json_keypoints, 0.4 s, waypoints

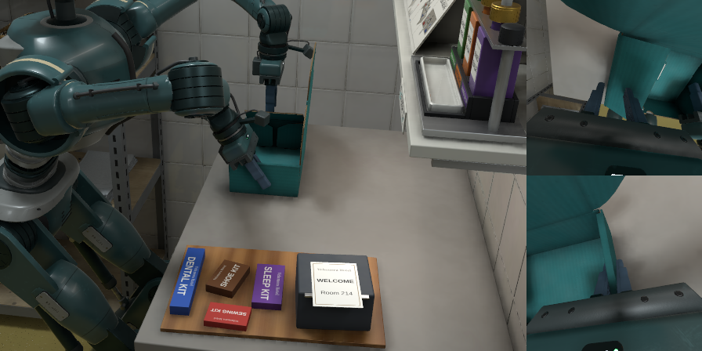R 432 8 833, 56 1 -83, 1 -100 0, 9. L 415 231 917, 0 0 -100, 1 -100 0, 35. Base. Camera 586 -1295 1555, -11 87 -48, 99 13 2
{"right": {"points": [364.9, 7.1, 933.0, 431.8, 22.6, 833.5, 432.0, -6.3, 833.4]}, "left": {"points": [415.5, 231.2, 1037.2, 415.3, 203.8, 917.2, 414.6, 258.9, 917.2]}, "base": [0.0, 0.0, 0.000]}

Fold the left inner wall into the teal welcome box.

{"right": {"points": [367.8, 6.6, 918.5, 432.8, 16.5, 817.6, 432.9, -3.5, 817.7]}, "left": {"points": [417.6, 228.5, 1012.7, 416.8, 185.9, 892.9, 416.0, 270.0, 892.4]}, "base": [0.4, 0.3, -0.001]}
